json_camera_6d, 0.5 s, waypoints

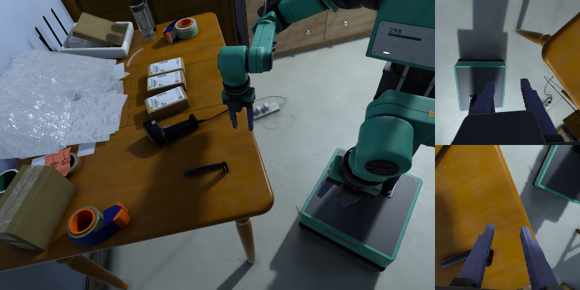R 76 -59 841, 17 61 78, 93 16 -33, 38. L 245 110 596, 6 46 89, -90 -36 25, 38. Camera 729, -17 -61 -77
{"right": {"position": [0.076, -0.059, 0.841], "rotation": [0.328, -0.779, 0.534, 0.929, 0.164, -0.332], "gripper": 0.038}, "left": {"position": [0.245, 0.110, 0.596], "rotation": [-0.434, 0.810, -0.394, -0.899, -0.362, 0.247], "gripper": 0.038}}

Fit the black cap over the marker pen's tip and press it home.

{"right": {"position": [0.016, 0.021, 0.805], "rotation": [-0.086, -0.774, 0.628, 0.983, -0.170, -0.075], "gripper": 0.038}, "left": {"position": [0.206, 0.098, 0.629], "rotation": [-0.229, 0.934, -0.273, -0.957, -0.267, -0.111], "gripper": 0.038}}
